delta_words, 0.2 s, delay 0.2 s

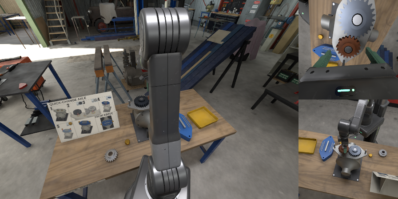R 32 486 605, 0 100 0, -62 0 78, 104. Camera 793, 0 67 75, 100 0 0

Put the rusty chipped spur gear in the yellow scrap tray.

R down 36 cw 2
